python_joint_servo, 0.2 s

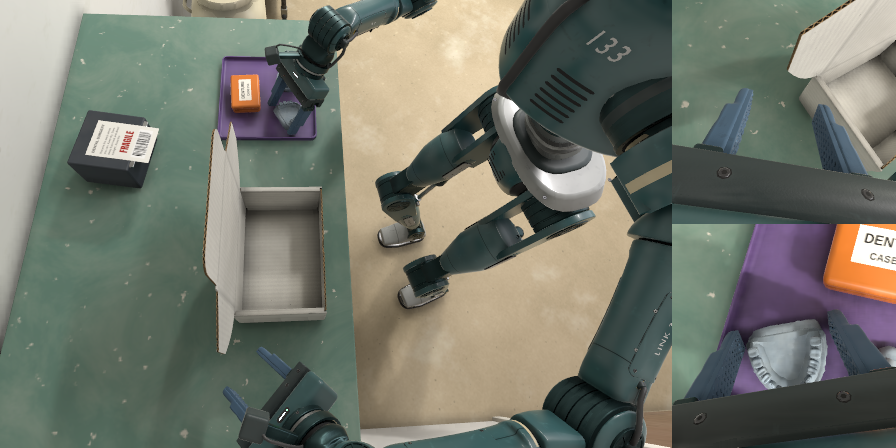R joints 8 35 -20 118 -151 80 16, 450 -220 20, 48 14 -87, 28 -96 0, 75. L joints 49 48 -35 74 94 -67 132, 610 284 159, 44 -63 -65, -82 -58 1, 54. Torso joints 417. Base. Camera 544 308 744, -17 -33 -93, -96 28 8
right.servo_j([0.135, 0.605, -0.358, 2.068, -2.638, 1.403, 0.288])
right.gripper.move(0.075)
left.servo_j([0.856, 0.829, -0.611, 1.296, 1.641, -1.167, 2.301])
left.gripper.move(0.054)
torso.move(0.417)
base.move(0.000, 0.000, 0.000)

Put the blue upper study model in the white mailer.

right.gripper.move(0.056)
